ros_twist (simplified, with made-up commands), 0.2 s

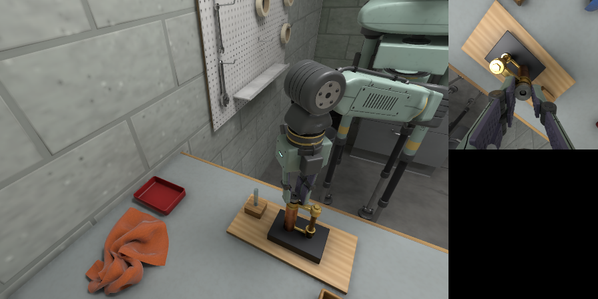R 848 -159 165, 0 0 -100, 69 -73 0, 23. Base. Camera 1203 -82 559, -64 -47 -61, -54 84 -7

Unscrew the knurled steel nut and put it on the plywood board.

twist: {linear: {x: 0.002, y: 0.001, z: 0.001}, angular: {x: 0.00, y: 0.00, z: 2.20}}
gripper: {position: 0.018}
cmd_vel: {linear: {x: 0.000, y: 0.000}, angular: {z: 0.00}}
